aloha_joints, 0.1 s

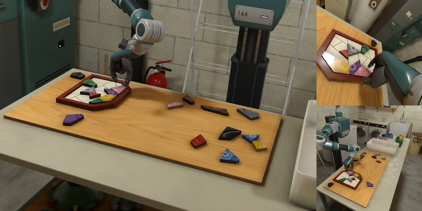R joints 85 64 -106 115 -114 107 -20, 410 -342 65, 0 0 -100, -30 -95 0, 20, tips 15 22 124, 15 71 125, 6 44 74, -10 40 66, -21 39 60. Torso joints 740. Base. Camera 1687 278 656, -85 -32 -43, -38 92 7
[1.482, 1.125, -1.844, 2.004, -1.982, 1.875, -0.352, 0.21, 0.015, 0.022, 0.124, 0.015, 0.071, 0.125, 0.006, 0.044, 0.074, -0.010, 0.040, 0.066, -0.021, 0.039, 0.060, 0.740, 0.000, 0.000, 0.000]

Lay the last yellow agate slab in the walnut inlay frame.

[1.542, 1.030, -1.886, 1.960, -1.847, 1.894, -0.200, 0.17, 0.015, 0.023, 0.124, 0.015, 0.070, 0.125, 0.006, 0.044, 0.074, -0.011, 0.040, 0.066, -0.021, 0.039, 0.059, 0.739, 0.000, 0.000, 0.000]
